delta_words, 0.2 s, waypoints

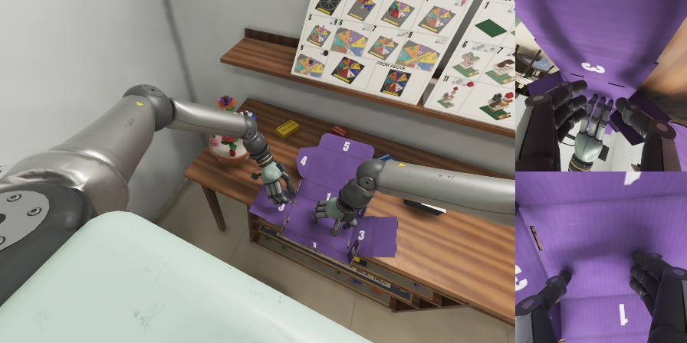R 265 719 301, 1 100 9, -91 -3 40, 82, tips 0 -51 145, 23 49 147, 0 49 147, -23 49 147. L 110 688 386, 53 68 -51, 50 24 83, 39, tips 0 29 145, 23 -28 147, 0 -28 146, -23 -28 146. Base. Camera 1500, 0 81 58, 100 0 0

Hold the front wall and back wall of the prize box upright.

R down 11 near 1 tipright 2 open 1t500500501i500511501m500500500r500500500 L left 1 down 16 away 3 tipnear 5 tipright 1 close 1t500500500i500501500m500501500r500501500 B500500500
